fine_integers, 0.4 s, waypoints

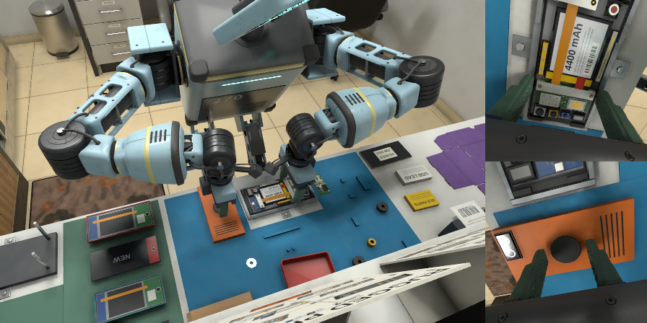R 429 -160 37, -1 0 -100, 100 3 -1, 48. L 423 40 29, -1 -1 -100, -100 -3 1, 78. Base. Camera 882 -269 770, -60 22 -77, 30 95 4
42924,-15993,3719,-21886,-22496,93,4826,42281,3994,2888,22462,-21765,34,7755,0,0,0

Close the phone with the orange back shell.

42934,-15943,2611,-21886,-22491,98,4826,42336,4315,4436,22459,-21756,42,7755,-2,-4,-2
